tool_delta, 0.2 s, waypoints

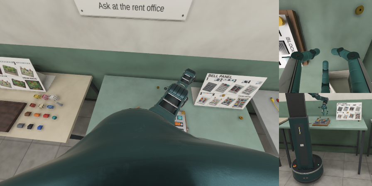R 289 757 370, 6 100 6, 61 -8 79, 38, tips 0 -27 153, 24 14 152, -24 14 153. Base. Head -7 62. Camera 1707, 0 88 47, 100 0 0

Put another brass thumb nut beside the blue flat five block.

R522504490502504450499t500499500i500500500m501500500 B500500500
